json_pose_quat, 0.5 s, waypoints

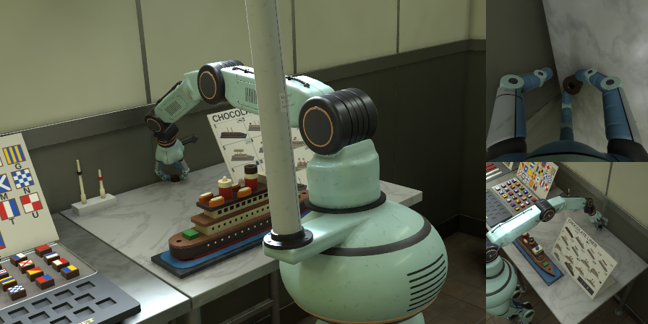R 770 -87 844, 36 -34 -87, -62 61 -50, 40, tips 0 -34 147, 22 11 147, -22 12 147. Base. Camera -773 849 1430, 75 -59 -30, -63 -77 -6
{"arm": {"position": [0.770, -0.087, 0.844], "rotation": [0.104, -0.376, 0.890, -0.234], "gripper": 0.040, "thumb": [0.000, -0.034, 0.147], "index": [0.022, 0.011, 0.147], "middle": [-0.022, 0.012, 0.147]}, "base": [0.000, 0.000, 0.000]}

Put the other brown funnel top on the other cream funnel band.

{"arm": {"position": [0.768, -0.087, 0.851], "gripper": 0.024, "index": [0.011, 0.011, 0.144], "middle": [-0.013, 0.012, 0.145]}}
